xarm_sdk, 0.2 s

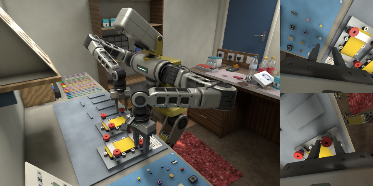R 275 26 926, 0 0 -100, -95 30 0, 39. L 374 385 965, 1 0 -100, 17 -99 0, 41. Base. Camera 648 832 1425, -48 -77 -42, -84 54 -3
right.set_servo_cartesian([274.6, 26.3, 926.4, 179.9, 0.1, -107.7])
right.set_gripper_position(301)
left.set_servo_cartesian([373.6, 385.2, 965.4, -179.9, -0.4, 9.7])
left.set_gripper_position(316)
base.move(0.0, 0.0, 0.0)

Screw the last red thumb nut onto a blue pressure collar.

right.set_servo_cartesian([274.5, 26.5, 926.6, 179.9, 0.1, -79.6])
base.move(-0.1, 0.0, 0.0)
